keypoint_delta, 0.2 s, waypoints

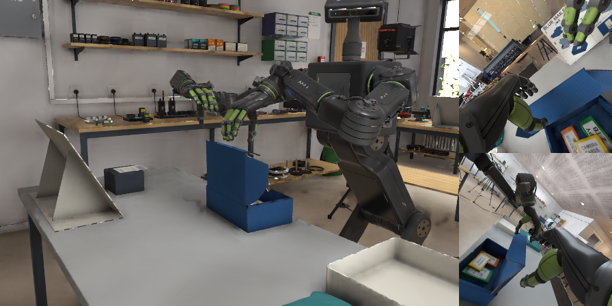R -69 128 1234, 24 83 -50, 42 -55 -72, 93, tips 15 -7 124, 21 101 126, 4 100 125, -13 102 121, -27 97 106. L 26 171 1080, -15 98 -8, 87 17 47, 62, tips 15 -6 124, 21 -84 126, 4 -83 126, -13 -83 122, -28 -84 109. Base. Camera 1202, 0 20 98, 100 -1 0

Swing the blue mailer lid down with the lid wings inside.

R500500499498503504502498498t500500500i500500500m500500500r500500500l499503498 L503485491520504507478497497t500511501i500487500m500485500r500485500l500488497 B500500500
